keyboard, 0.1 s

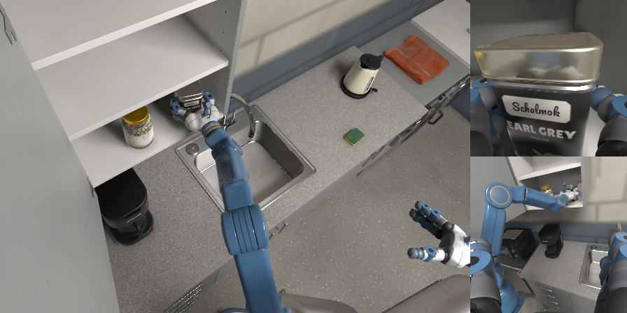R 530 767 272, -89 12 44, 46 28 84, 115, tips 0 -72 116, 15 70 117, -15 70 117. L -30 901 714, -55 1 84, 84 0 55, 70, tips 0 47 116, 15 -46 117, -16 -46 117. Camera 2486, 11 86 50, 99 -12 0

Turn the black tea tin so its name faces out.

L> q3 x15
